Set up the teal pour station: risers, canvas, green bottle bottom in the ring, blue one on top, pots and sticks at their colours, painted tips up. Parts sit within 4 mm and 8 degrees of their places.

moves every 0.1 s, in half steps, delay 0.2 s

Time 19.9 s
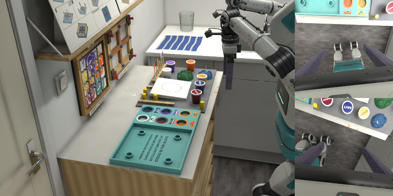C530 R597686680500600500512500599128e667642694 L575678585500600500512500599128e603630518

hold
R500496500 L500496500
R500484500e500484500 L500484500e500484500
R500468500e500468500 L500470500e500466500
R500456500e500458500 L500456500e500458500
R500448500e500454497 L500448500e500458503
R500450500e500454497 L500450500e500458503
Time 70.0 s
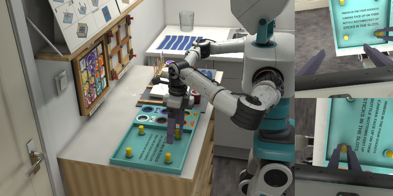C530 R521738579494598481404500529020e557670660 L515705534490600502526500597128e567650474

R500532503
R500530503
R500514503
R500498503
R500494503
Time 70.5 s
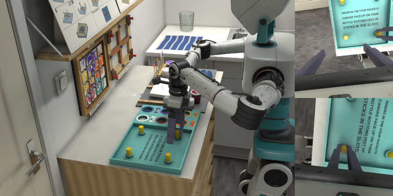C530 R521740578493598480404500529021e557672660 L515705534490599502526500597128e567650474

hold
hold
hold
R500500500500500500500
hold
hold
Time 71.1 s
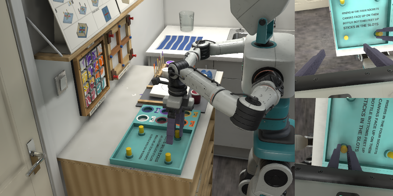C530 R521740578494598481404500529020e557672660 L514705533490600502526500597128e567650474

hold
R502500501500500500515
hold
hold
hold
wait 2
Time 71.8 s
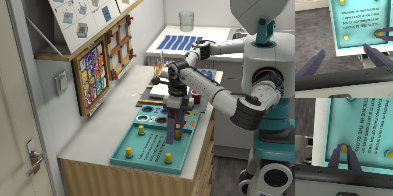C530 R521740578494598481404500529020e557672660 L515705534490600502526500597128e567650474

R498498499
R499478502 L500492514501500498500
R499454504500502500528 L502480536504500498460
R501446533501510498500 L502486567507500497460
R503452568502520497500 L501502596508500496460
R501468599502532494500 L500512615511500495500e448452556
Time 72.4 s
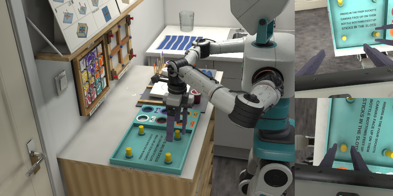C530 R521737579494598481404500529045e557669661 L515704536491600503526499597128e565647475

R501484616501538491500 L501514623512502496460e448456564
R504492623501538491500e527490597 L503514624513502495475e446466570
R504492623503538492500e534490595 L502514626513500495500e445474574
R504492623503540492500e538494588 L500514625513500495500e448482578
R504494623501540491500e543496584 L500514625513500495500e451490580
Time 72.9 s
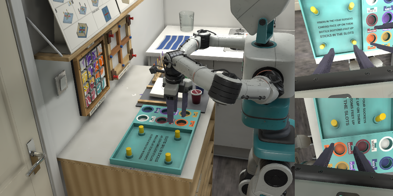C530 R522727605494598484417504556063e561665683 L515705567496599512527489596064e551636492

R504494623500540490500e550496579 L500514625513500495500e456494584
R504492623500540490500 L500512625515500496500e460500584
R504492623499538492500 L499512626515500496500e463506587
R502492622499538492500 L500512625513500495500e467512589
R504492620499540492500 L500514625513500495500e473518591
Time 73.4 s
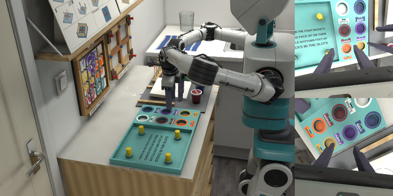C530 R523725639496599486445509583063e574664706 L516709601501597523526477594064e538632515

R502492622497540493500 L500514625513500495500e478522590
R504492620497540493500 L499512626515500496500e484526592
R504492620497540493500 L499512626515500496500e489530592
R502492622497540493500 L497512625512500496500
R502490622496540495500 L497512623512498496500
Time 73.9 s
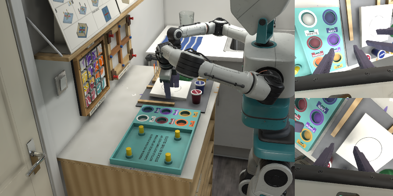C530 R524723673497599484480515597063e591664721 L516713636507594534524465591064e531637541

R503494610496536495500 L498514614512498496500
R503496597496532495500 L497512601512500496500e515538579
R501504572498524496500 L496514575510500500500
R501512547498516499500 L495520545507498500500
R498512523500508500500 L497516522
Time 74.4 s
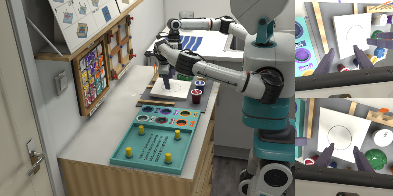C530 R525721701496598481513519597063e601664727 L517717665512590542522456587064e532649567

R499506509 L496508509
R499504502
hold
R500500500
hold
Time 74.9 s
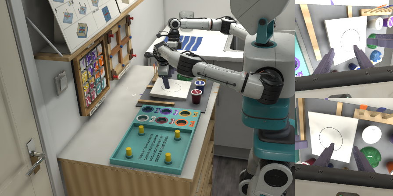C530 R525723710495598480524520595063e603665728 L517720675512588546521452585064e533653573

hold
hold
R500518500503500510500 L500520500503500510500
R500536500504500515500 L499538502503500517500
R501542498502500511500 L500542500502500511500
R500540500 L500542500
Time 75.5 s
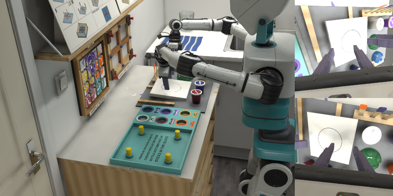C530 R525726710491598482523520595063e604666729 L516723674508588547523452585064e533653572

R500542500e506506502 L498544499
R500540500 L500540500
R500526500 L502530501
R500516497 L500516503
R496506488 L504506512
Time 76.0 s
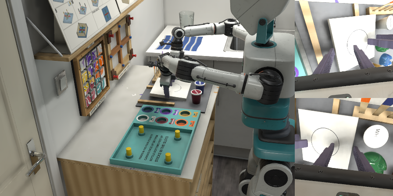C530 R525736710488598482522520595063e608669730 L516734674505588548525453584064e532657571

R494502477 L507502522e511500522
R495500482 L505498518
R495496482 L505494518
R495486482496498499500 L506484516
R495476482495498497500 L507472515506500495500
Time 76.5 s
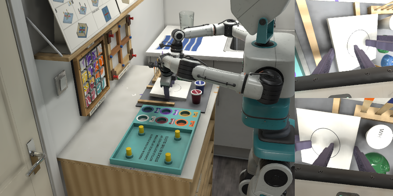C530 R525738709488598484523518596066e607670730 L516736676505589546525455586066e533658575

R493462478493498493500 L505460511505500489500
R491454471491498491500 L500452503504500488500
R487456449492498494500 L497454480504500491500
R484462422492498497500 L493460454505500493500
R480470400 L491468433506502495500e476474417
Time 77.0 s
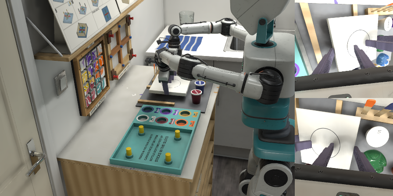C530 R524730707494598484524517595066e603667728 L515728674509589544522455586066e534657575

R478476389494500501500 L488474420e477474408
R479478385e457488474 L487476418e481482401
R477478383e455486471 L487476415507502497500e486486405
R477478383 L487476415
R478480382492500501500 L487478415504502498500
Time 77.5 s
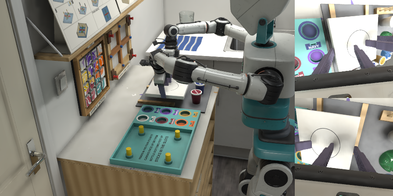C530 R519724684496599484526517595066e593665723 L510722651511589544522455586066e528650554

R478484382490500503500 L487484415501502498500
R478490382487500505500 L487490415500502500500e509492425
R478494382487500505500 L487496415500502500500
R480498383487500505500e456502454 L488500416500502500500
R478500382485500504500e461502455 L487502415500502500500
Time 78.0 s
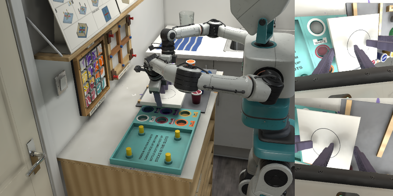C530 R514721657495598481527520594066e580663713 L505719624511591541524458587066e528647531

R478500382485500504500e461506451 L487502415498502499500
R478500382487500505500e462506446 L487504415497502500500
R478500382487500505507 L487506415497502500500
R478498382487500505500 L487502415500502500500
R480500383485500504500 L487504415500502500500e526506445
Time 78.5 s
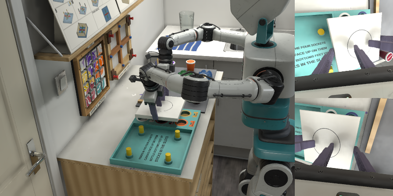C530 R509722633493597476527525593066e569663700 L500721600510593535525463589067e533647513

R478500382485500504500 L487504415500502500500
R478500382487500505500 L485504416500502500500
R478500382485500507500e476508429 L487504415497502500500
R480500383485500507500e481506430 L485504416
R482500394487502505500e485508431 L487504428500502500507
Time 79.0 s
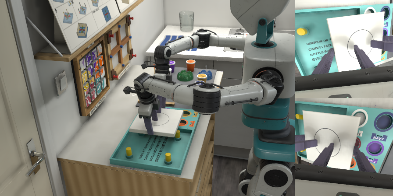C530 R504723606492595470527531591066e560665681 L495723573509595530527469591067e540650498

R485504406e490510434 L492508438
R487506428490500503500e494508449 L494508459
R492506448 L499508480
R495502465 L501506498
R497500476 L504502508
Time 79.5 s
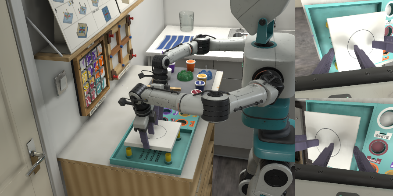C530 R500725583490593466528535589066e557666663 L490726551508596526528473592067e545653490

hold
R498496482
hold
hold
R500498483493502503500 L506502516506504499500
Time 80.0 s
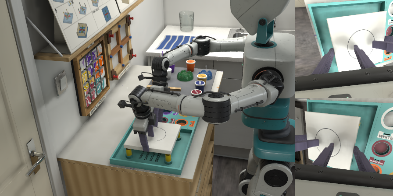C530 R499726582490593466528536589066e557667661 L490727549508596526528473592067e546653489

R503502482 L506508516
R501504481 L506510516
R500504483 L506508516507502497500
R499502484 L506504516
R499500487 L505500513
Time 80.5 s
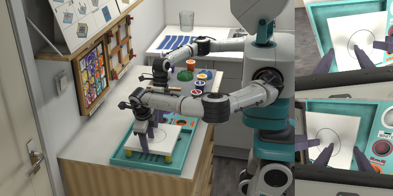C530 R500728581489593466528536589066e557667661 L490729549508596525529474592067e546654489

R499502502 L500500500
R500504514 L496500488
R500504517496500502510 L496500485503500500510
L499500492500500500500
hold
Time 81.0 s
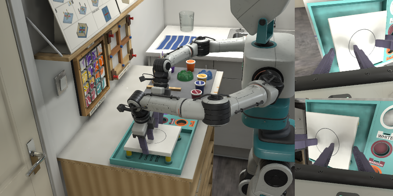C530 R500729583488592463528539588063e557669664 L489730548509596528529471591064e546655489

hold
R500498500501500498490 L500500500500500500490
hold
hold
hold
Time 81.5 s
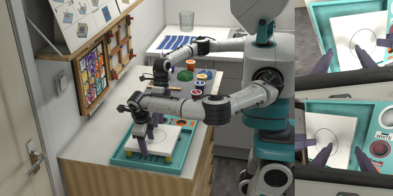C530 R500729584488592463528539588074e557669666 L489730547509596528529471591074e546655488

hold
R504480508 L505478496
R512462518500500500540 L513456492496500502500e515480489
R531466549503500500540 L532442483490498508500e529476476
R552482578506498499540 L551440477485496511500e546482462
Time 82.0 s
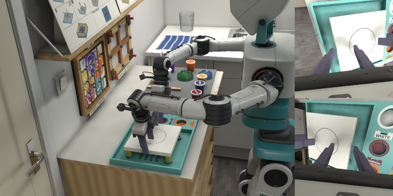C530 R500726585488592463528539588064e557668666 L490727546508596528529471591064e547655488

R565492602507498497540 L560442471482496512500e550490460
R571498611507498497540 L562444468482496512500e547496465
R574500613508498496520 L563446469480496511500
R576502615508498496500e559490600 L562448468480496511500
R576500615508498496500 L550466474484496508500
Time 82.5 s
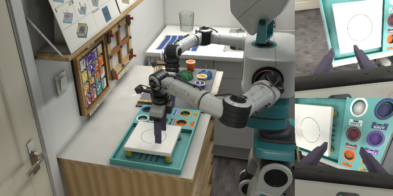C530 R514722606489594467527535590107e564665690 L502712540498599515529486595064e559651479

R576500615508498496500 L535484481489498505500
R573500615508498496500 L520496489
R573502615509498494500 L508502496498500499500
R576502615509498494500 L503504500
R576502615508498496500e607498563
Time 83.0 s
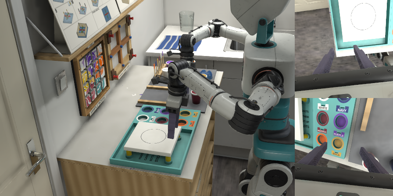C530 R536722640491596474527527592109e583664716 L514704534490599503526500596064e566653474

R576502615508498496500e612494552
R576502615508498496500
R576502615508498496500
R575500616508498496500
R575502616509498494500
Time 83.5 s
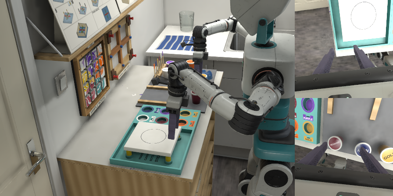C530 R556722671493598480526521594109e614664732 L514705534490600503526500596064e566653474

R573500615509498494500
R574500613510498497500
R576502615510498497500
R575502616510498497500
R575500616508498496500
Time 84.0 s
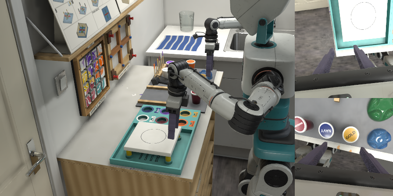C530 R574722699496599487525514596109e647666734 L514705534491600503526500596064e566653474

R575500616508498496500e574506471 Le500498500
R575500616510498497500e562510471
R573500615510498497500
R573502612510498497500
R565502602
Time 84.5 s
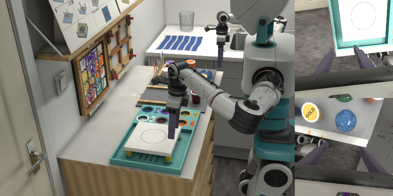C530 R596722733498600494523506597109e669667726 L514705534491600503526500596064e566653474

R555504585507500497500
R539510562507500497500e513502495
R522516538e508504496
R511512520503500500500e506502499
R504508508e503500500
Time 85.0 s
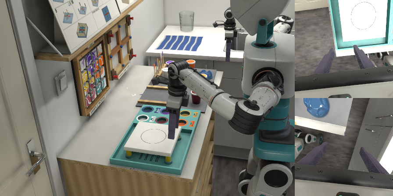C530 R611724755500600499522501598109e677667722 L514705534490600503526500596064e566653474

Re500500500
hold
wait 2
B500500501
B500500508
B500500522
